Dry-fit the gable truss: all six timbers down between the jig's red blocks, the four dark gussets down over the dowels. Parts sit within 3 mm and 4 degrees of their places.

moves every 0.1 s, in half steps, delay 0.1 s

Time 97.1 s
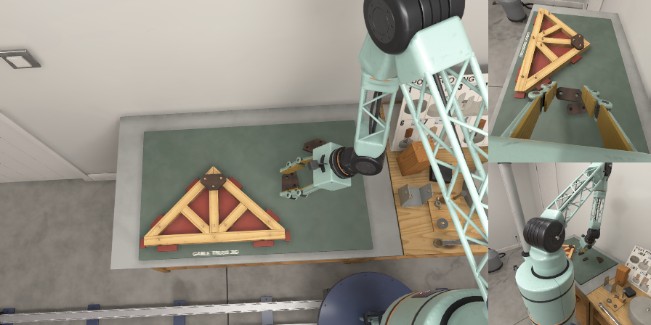C571 R526822343442582502504500600069e565637362

R395494461
R397494463500498502500
R397494463
R397496463500496502500
R397498461
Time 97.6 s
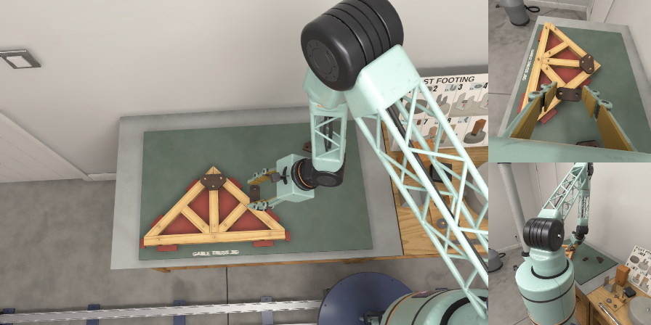C571 R499820334442581501502501600069e539634344

R397498461502498502500
R397498461502498502500
R397500461
R397502461500498502500
R397502461
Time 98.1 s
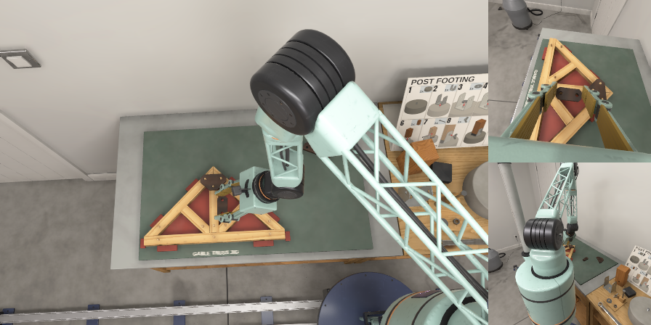C571 R472820324442581499500500600069e519633326

R397502463500498502500
R395504463502498502500
R397504463502498502500
R397504461502498502500
R397504463
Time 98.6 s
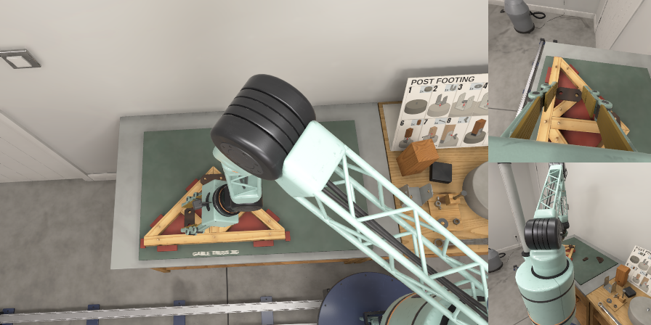C571 R444821314442581498497500600069e505635308

R401504465500498502500
R418506470
R438512478
R465522488
R484530495
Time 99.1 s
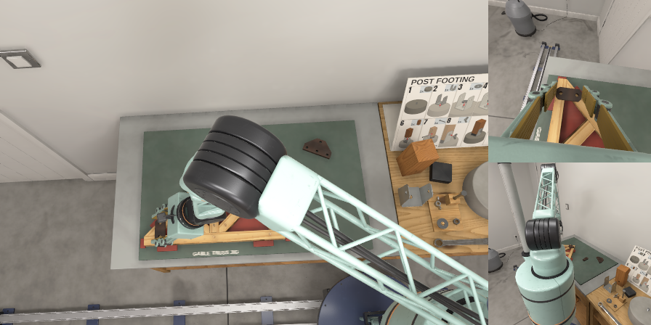C571 R421823306442582497496501600069e495639296

R498520500
hold
R502500502
hold
hold
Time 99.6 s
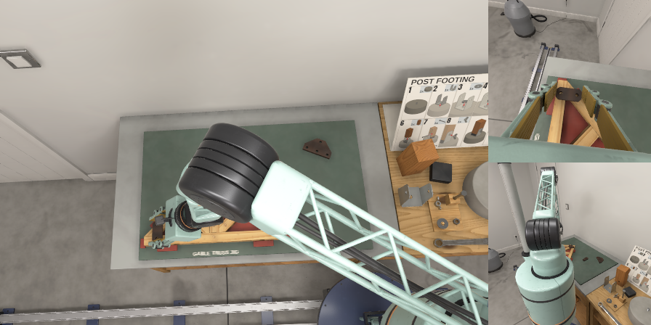C571 R419827305441581497496500600069e493644296

hold
hold
R500508498502502500500
R500514498502504500500
R500516498
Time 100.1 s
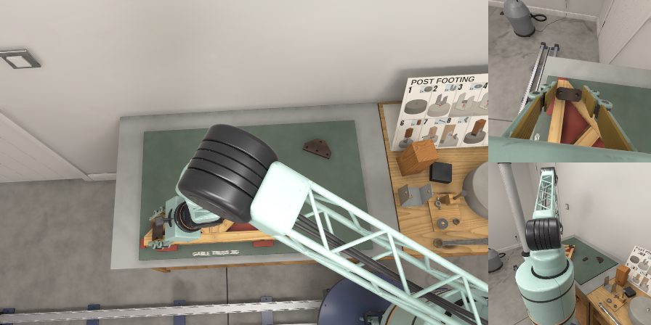C571 R419828305441581498497500600069e493644295

R500516500
R500516500500502500500
R500518500
hold
hold
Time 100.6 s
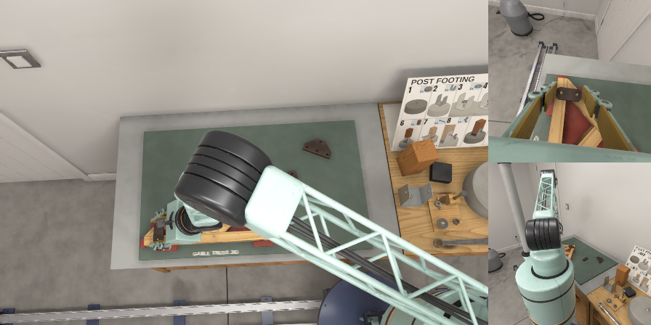C571 R419833305441581499498500600069e491648295

hold
hold
hold
R500502500500500500517
hold
hold
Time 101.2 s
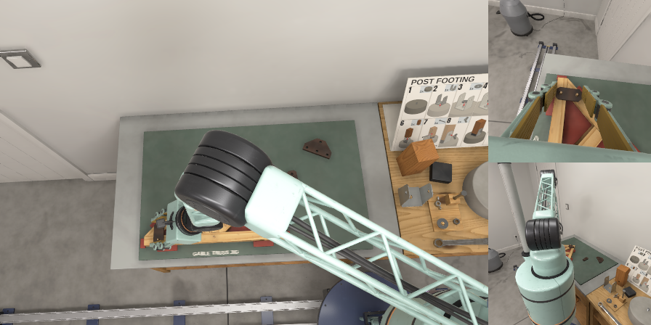C571 R419833305441581499498500600069e491648295

hold
hold
hold
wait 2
R508476501
R518454503
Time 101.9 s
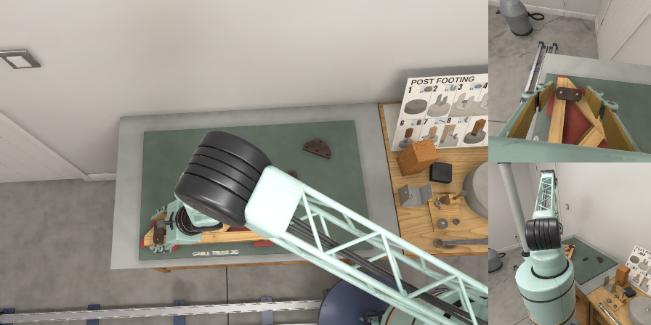C571 R419833305441581499498500600086e491649295

R535446508500506500500
R551460516500514500500
R572476527500524500500
R589484536500532500500
R599492539500536498500
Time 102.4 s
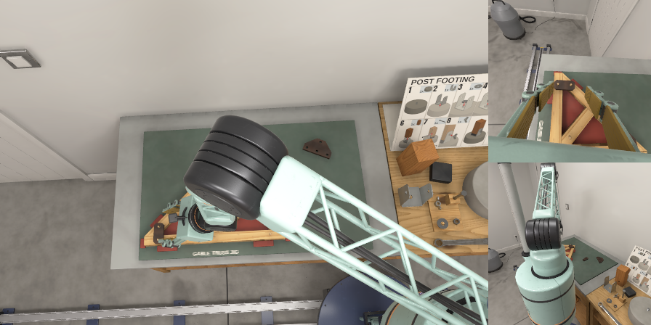C571 R432822309441581507511500599086e496637296

R601494541500536498494
R601492543500536498500
R601494543500538498488
R601498543502538498500
R601500541502538498493
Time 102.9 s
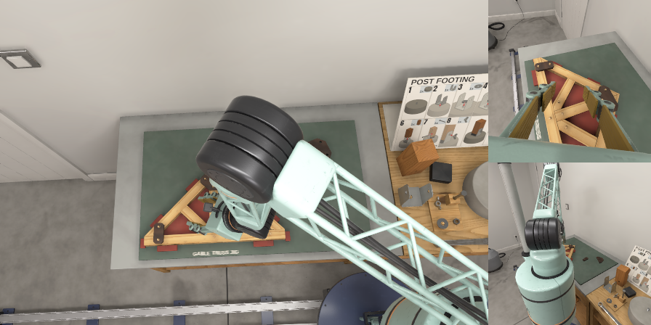C571 R458819319446581523541502591074e501633301

R603504541502538498500
R603506541502540496495
R603510543504540496500
R601512541504538498494
R603514541504538498500
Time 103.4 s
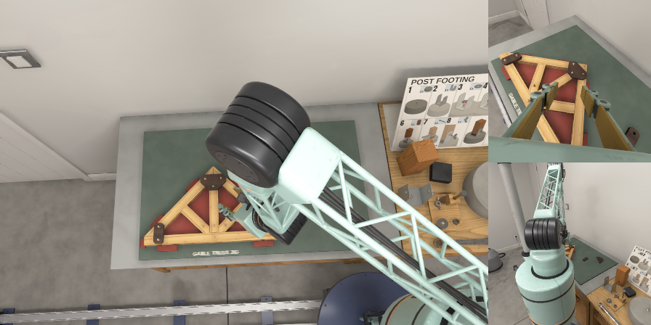C571 R485820330456581539568502573060e504635307

R601514543502540496495
R601516541502540496500
R603518541502538496500
R601520541504538498500
R601522541504538498500
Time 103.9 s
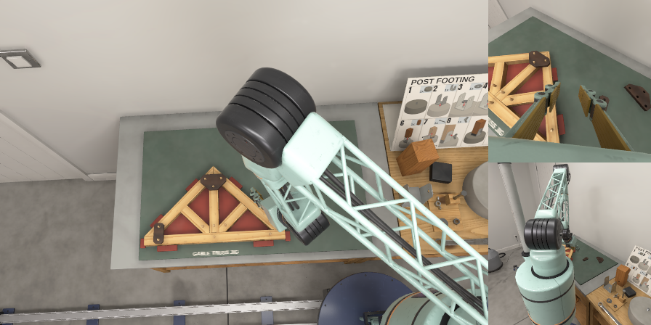C571 R511824340471581550588502548052e507641317

R599522539502538496500
R593520539502536496497
R574516529502530498500
R554512520502522498500
R529508510502512496500
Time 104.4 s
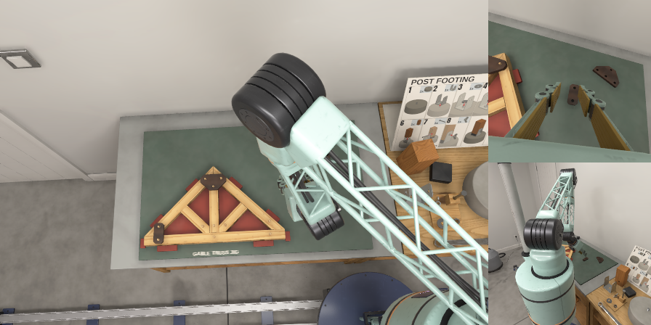C571 R534828349486581557598502522049e513649329

hold
hold
hold
hold
hold
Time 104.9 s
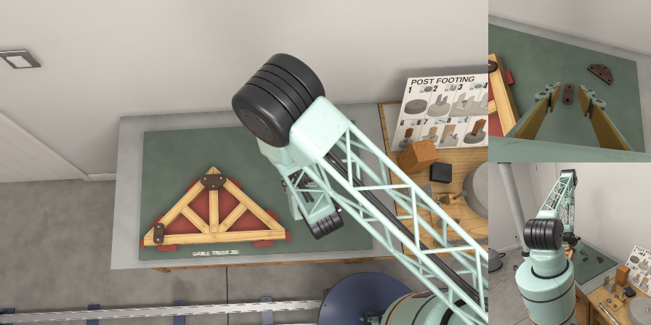C571 R536829349489581557598500519049e513650329

hold
R498516506
R499532510
R499542514
R499540510
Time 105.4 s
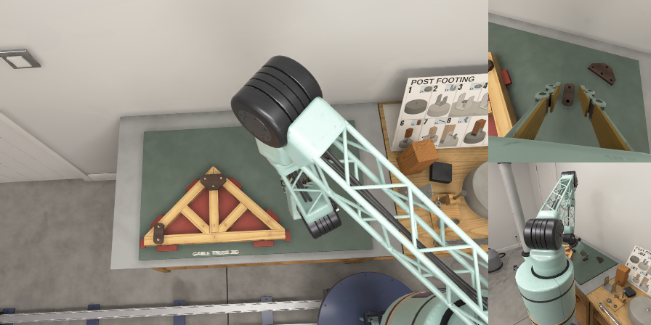C571 R536834351489581557598500519049e512654330

R499534508
R498526506
R500514504
hold
hold
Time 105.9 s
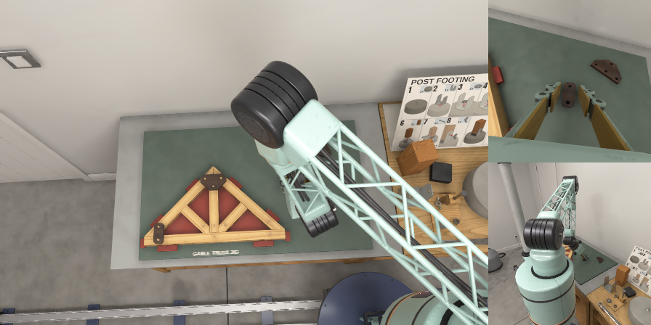C571 R535840353489581558598500519049e512662333

R500500500500500500471
hold
hold
hold
hold
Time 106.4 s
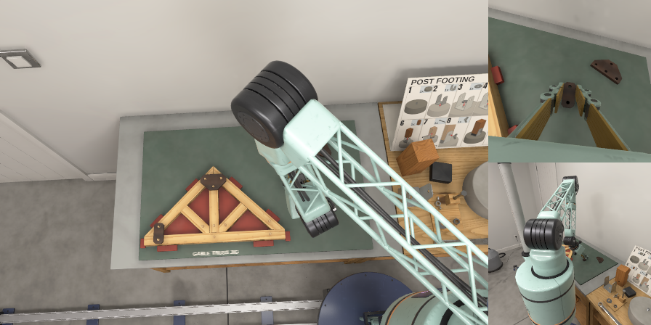C571 R535840353489581558598500519033e512662333

hold
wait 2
R500476500
R498450498
R495432488500502500500
R490430479500504500500
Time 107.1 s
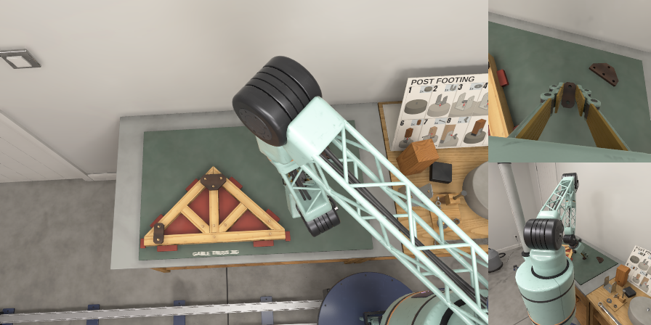C571 R535834352489581558598500519033e513657332

R479442457
R467460436500506498500
R458478419502508498500
R455488411502510498500
R453492405502510498500
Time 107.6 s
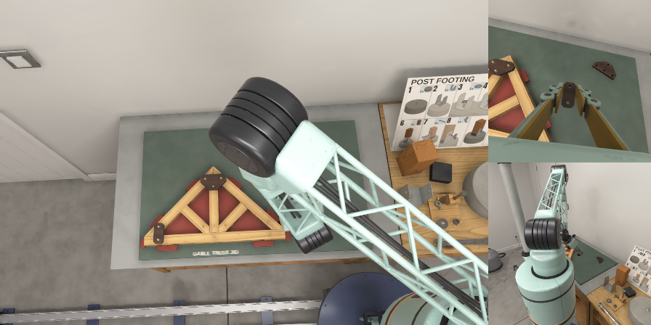C571 R528822338491581558599500514033e504642313

R451498405500510498500
R453502407498508498500
R457506411498508500500
R465510426498506500500
R472516446
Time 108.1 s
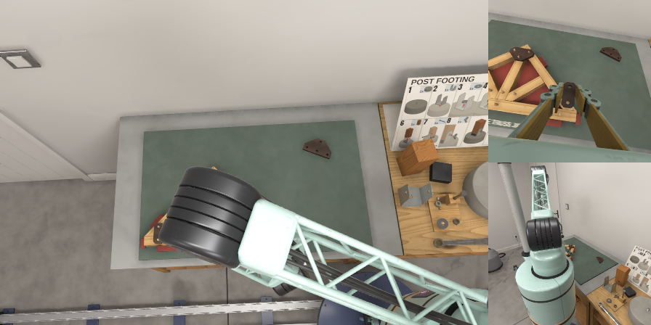C571 R516822314496580559600501506033e487641278

R484524471498502498500
R493528488
R498522498
hold
hold
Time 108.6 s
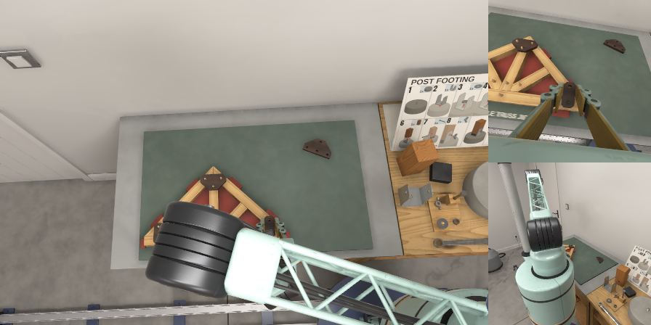C571 R513828309498581559600499505033e482646267

hold
hold
hold
hold
R500506500500502500500
R500514500498504500500
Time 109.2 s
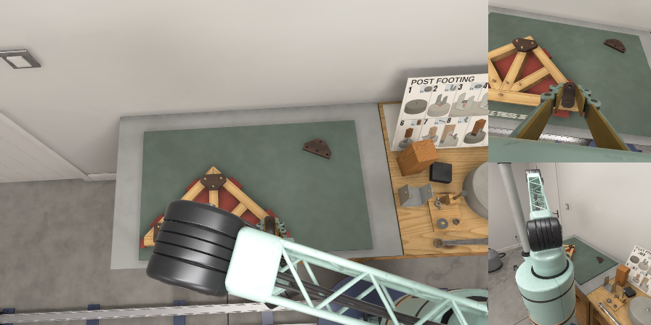C571 R513827309498581559600500505033e482646268

R500518502
R502518502
R500516500
R500516500500500502500
hold
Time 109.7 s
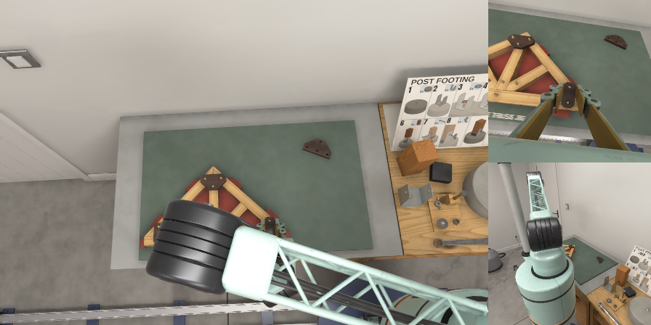C571 R513832309499581558600500503033e481650269

R500504500
hold
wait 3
R498502500
hold
hold
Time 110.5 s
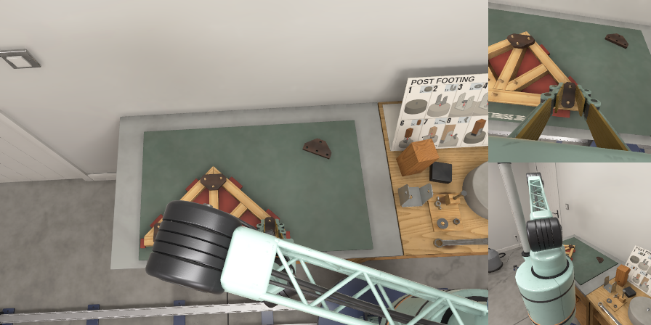C571 R513833309498581558600500503033e480651269

R500502500500500500516
hold
hold
hold
hold
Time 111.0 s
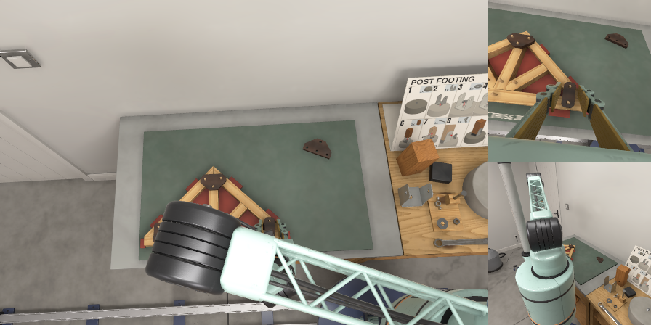C571 R513833309498581558600500503049e480652269

hold
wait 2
R500476494
R501456490
R510446499500502500500
R519458519500506500500
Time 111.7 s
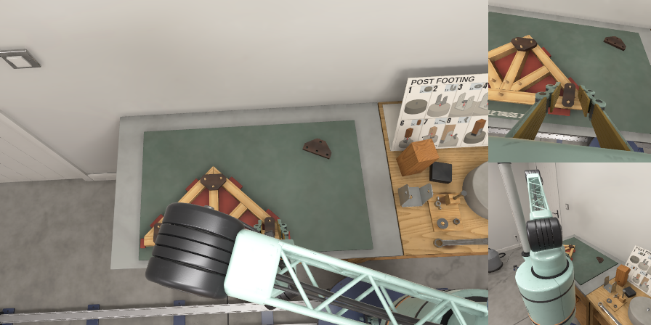C571 R513827307498581558600500503049e481647267

R530472548500510500500
R543484567500512500514
R550490585500514500500
R553490590502516498528
R555492592502516498500
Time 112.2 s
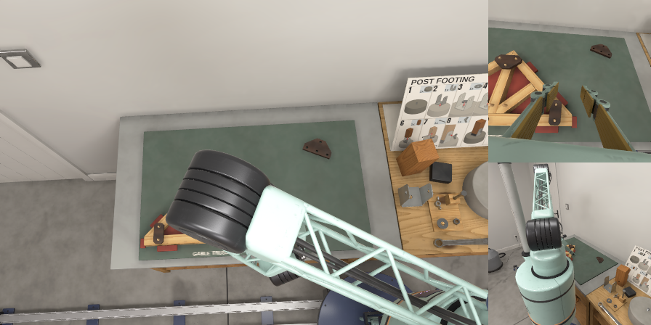C571 R523821323503582558600501493069e490639283

R555498592502516500516
R555504592502516500500
R555510592502516500519
R555514592502516500500
R555518592502514500519
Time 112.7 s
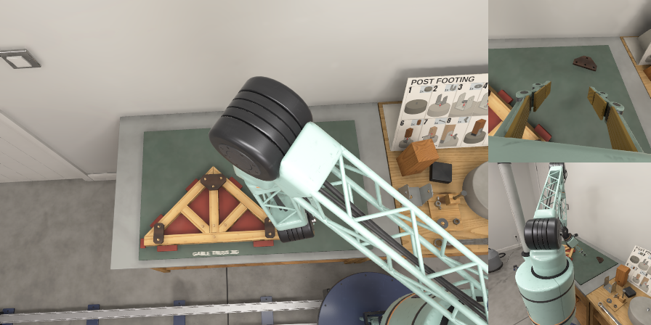C571 R538822347512582556598500479106e505637311

R552520588502514500500
R552524588504514500500
R552526586502516500500
R548526581502514500500
R537520566502510500500
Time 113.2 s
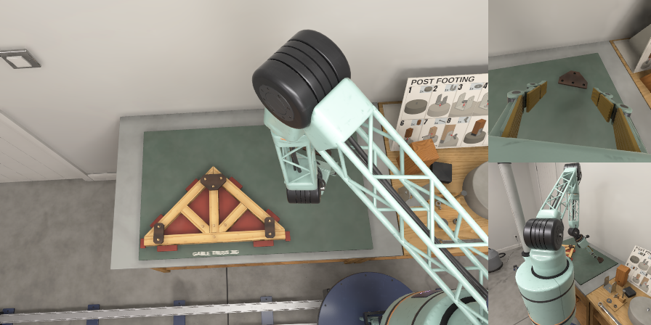C571 R552828370520582554594500466120e522641334

R527514544502506500500
R514506521502504500500
hold
R498500500
hold
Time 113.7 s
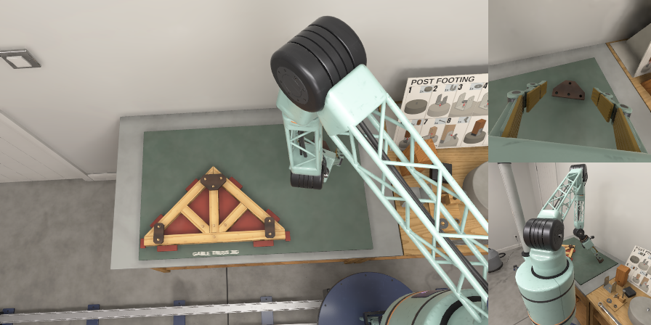C571 R556830378523581554592500462120e529644342

R500504502
R500516504
R501530508
R501538510
R503538510
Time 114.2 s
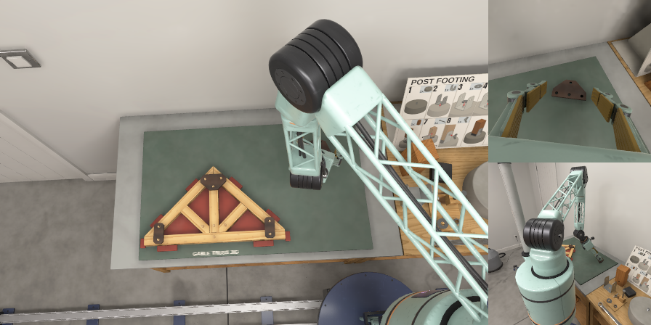C571 R557835379523581554592500462120e528648343

R503532508
R502524506
R502514502
hold
hold
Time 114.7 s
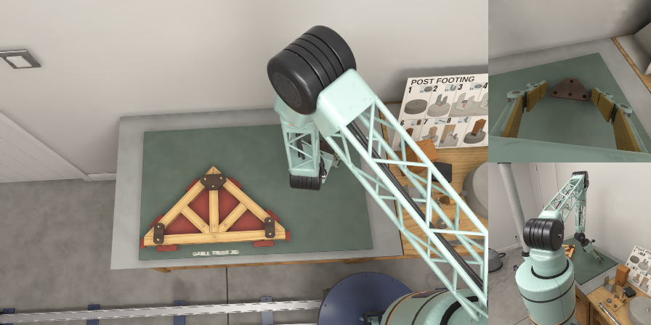C571 R557841380523581554592500462120e528655346

R500498500500500500471
hold
hold
hold
hold
hold
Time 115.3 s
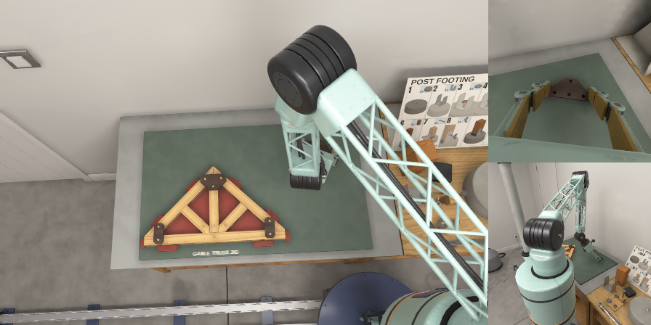C571 R557841380523581554592500462103e528655347

hold
hold
R500474500
R500448500
R496430496500496500500
R492432495500490500500
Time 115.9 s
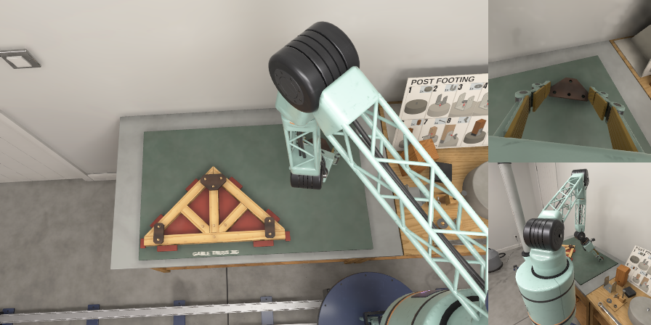C571 R557836380522581554592500462103e529650345

R483450487500482500500
R477470482500474500500
R468488480502468500500
R466496476500464500500
R464498475500462500500
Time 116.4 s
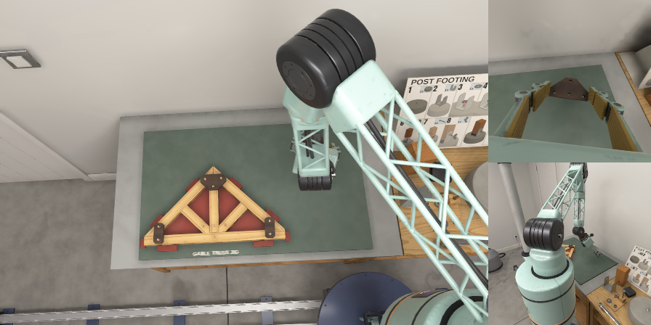C571 R552824377512581557598500479103e531639341

R464498475500460502500
R464498475500460502500
R466496474498460502500
R466498474498460502500
R466498474498460504500
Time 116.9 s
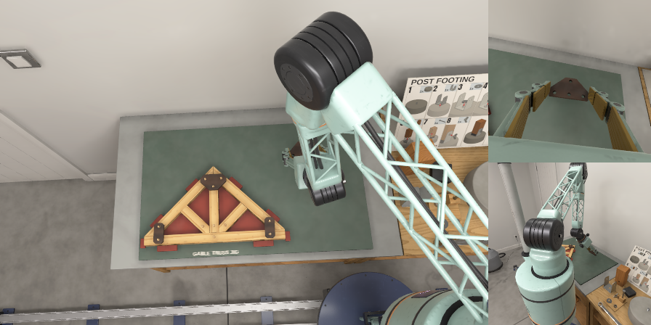C571 R543823370493581559599498513103e531640341

R464496475498458504500
R464496475498458504500
R464496475498460504500
R466498476498460502500
R466498476498460502500
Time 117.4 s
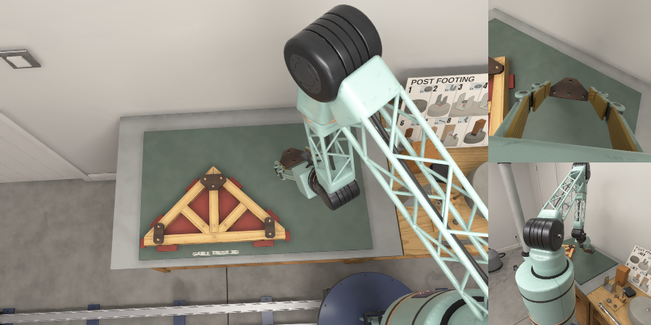C571 R534822364474581553589499546103e535641345

R466498474498458502500
R466496474496458504500
R466496474496458504500
R466498474496458504500
R466498474498460502500
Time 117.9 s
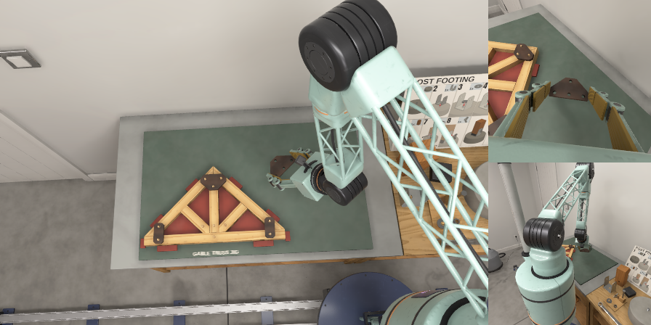C571 R525822357457581540567498574103e541640350

R466498474496460502500
R466498472496458502500
R466500474496458502500
R466500474496460502500
R466498474498460502500
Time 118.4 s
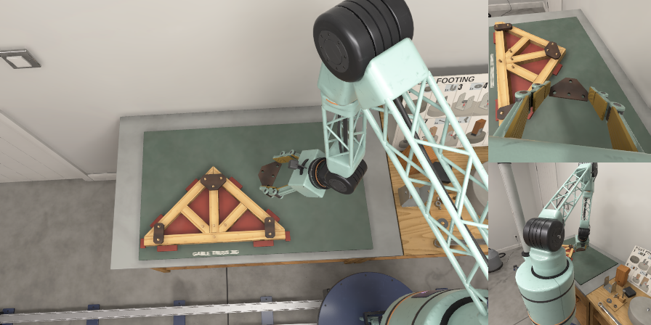C571 R516821350446581523538499593103e547637352

R468498474498460502500
R468500474498460500500
R466500476498460500500
R466500476498460500500
R466500474498460500500
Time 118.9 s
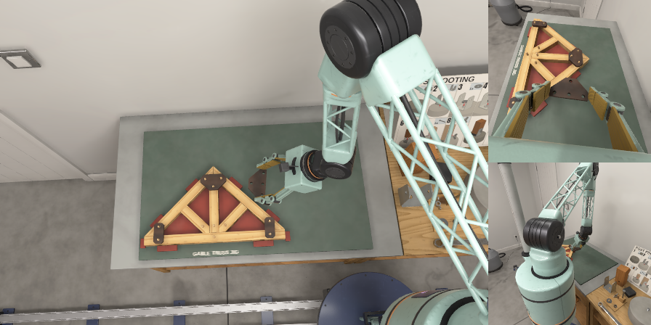C571 R507821343442581503504499600103e549635352

R466500474498460502500
R466500474498460502500
R468502474498460500500
R466502474498460500500
R466502474498460500500
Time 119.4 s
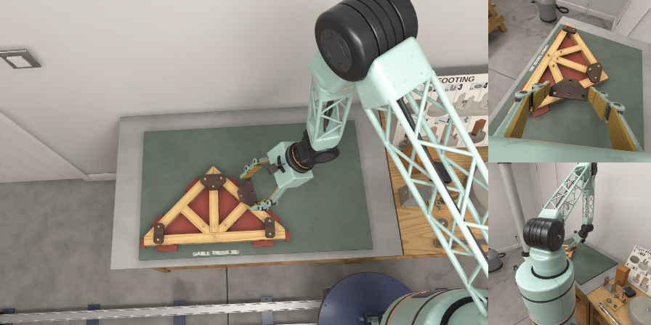C571 R498821336444581482468500595103e546634350

R466502474500462500500
R468502474500462500500
R466502474500462500500
R466502474498462500500
R466502474500462500500
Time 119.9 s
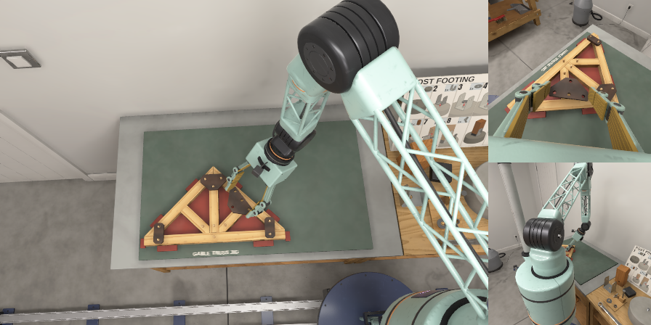C571 R489821329454581463437500578103e539636346

R466502474500462502500
R466502472500462502500
R468504472500464500500
R468502474500464500500
R466502474500462502500
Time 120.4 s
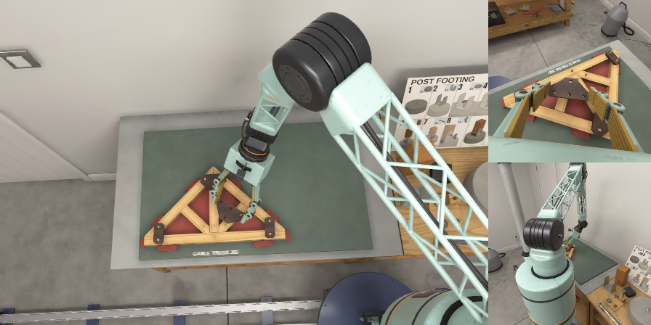C571 R480822323470581450415500552103e529640340

R466502474500462502500
R466504472500462500500
R466504474500462500500
R466502474500464500500
R468504476500466500500
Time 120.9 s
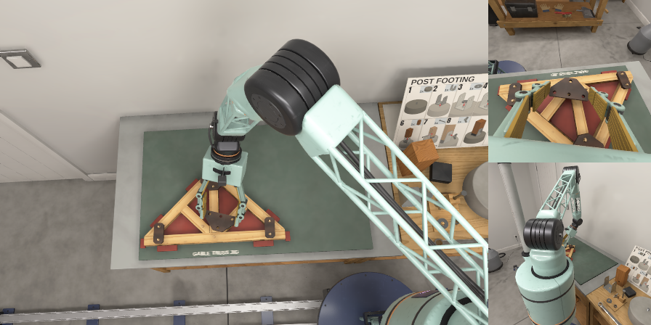C571 R472823316489581442402500519103e517647332

R476506480500472500500
R483512485500480502500
R489522491500488502500
R494530494
R498524498
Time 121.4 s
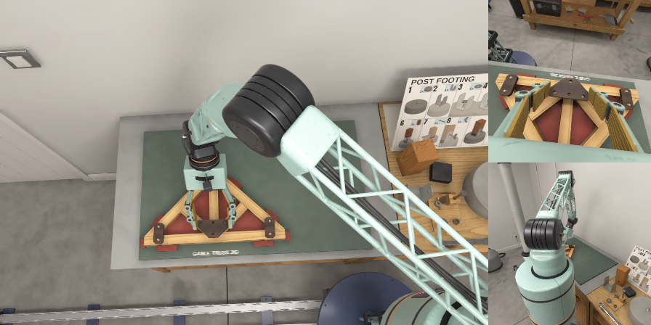C571 R466825312502581441400500496103e508653325

hold
hold
hold
hold
hold
